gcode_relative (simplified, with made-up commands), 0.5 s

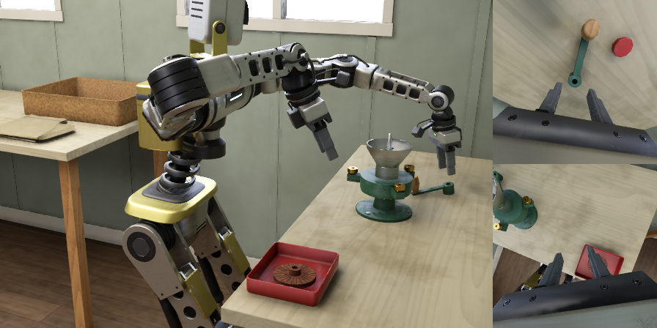R 379 -141 1064, 37 21 -91, 50 -86 0, 46. L 608 392 882, 18 9 -98, -46 89 0, 48. Base. Camera 637 -1287 1425, -34 88 -32, 93 36 0

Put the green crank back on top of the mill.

T2 G91 G1 X5.8 Y2.5 Z-15.6
